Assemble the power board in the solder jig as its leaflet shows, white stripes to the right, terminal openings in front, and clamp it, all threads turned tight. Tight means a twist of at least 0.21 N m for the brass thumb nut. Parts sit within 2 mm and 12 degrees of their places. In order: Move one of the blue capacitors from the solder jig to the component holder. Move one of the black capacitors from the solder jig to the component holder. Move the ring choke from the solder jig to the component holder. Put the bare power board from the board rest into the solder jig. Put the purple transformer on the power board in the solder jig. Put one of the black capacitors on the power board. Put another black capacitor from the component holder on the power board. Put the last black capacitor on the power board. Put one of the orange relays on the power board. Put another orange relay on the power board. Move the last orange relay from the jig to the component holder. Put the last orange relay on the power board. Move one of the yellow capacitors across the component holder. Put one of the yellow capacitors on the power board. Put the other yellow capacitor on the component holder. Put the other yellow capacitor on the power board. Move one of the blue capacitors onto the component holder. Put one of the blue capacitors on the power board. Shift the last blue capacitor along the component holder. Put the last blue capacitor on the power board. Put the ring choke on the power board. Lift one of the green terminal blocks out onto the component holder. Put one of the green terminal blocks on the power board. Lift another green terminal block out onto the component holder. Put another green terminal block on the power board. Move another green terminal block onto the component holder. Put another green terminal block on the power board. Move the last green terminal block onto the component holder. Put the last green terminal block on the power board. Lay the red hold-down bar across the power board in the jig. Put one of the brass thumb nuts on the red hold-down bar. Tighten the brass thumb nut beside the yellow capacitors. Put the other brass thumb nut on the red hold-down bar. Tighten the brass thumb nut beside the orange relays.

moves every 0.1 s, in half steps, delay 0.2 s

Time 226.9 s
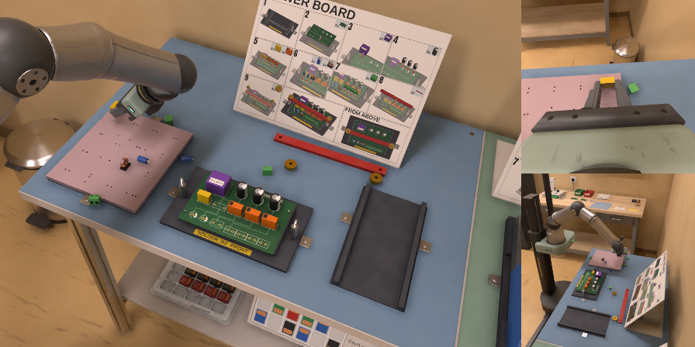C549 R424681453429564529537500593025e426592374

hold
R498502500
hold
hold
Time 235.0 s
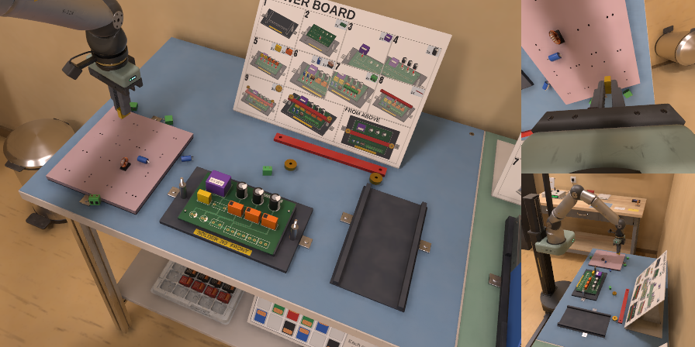C549 R433674444500600500422500563011e400569374

R586486418500550500500
R584490416498550500500
R584492418498550500500
R584494418500548500500e528500468
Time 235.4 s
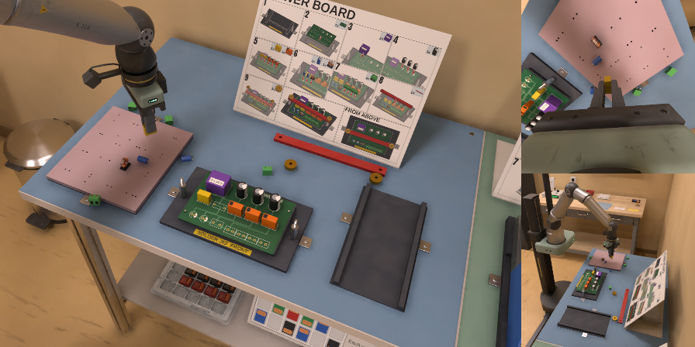C549 R453670424500600500457500590011e403565364

R586498416500550500500
R584500416500550500500
R578504425500548500500
R571506431500548500500
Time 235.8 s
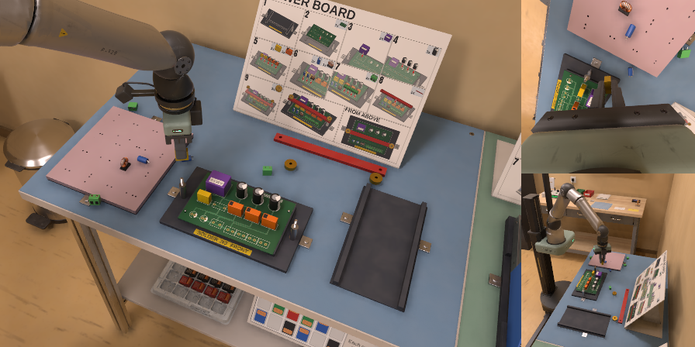C549 R472669405500600500494500600011e410565358

R560508442500544500500
R548510453500538500500
R530522468498530500500
R517532483498522500500
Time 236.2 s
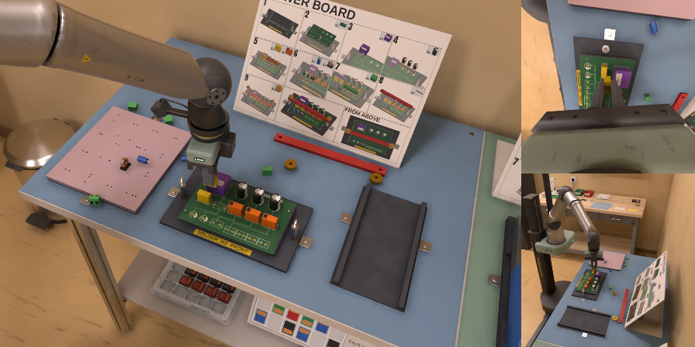C549 R485671392499600500527500596011e415569356

R506532494500512500500
R502530498
R500522500
R500514502
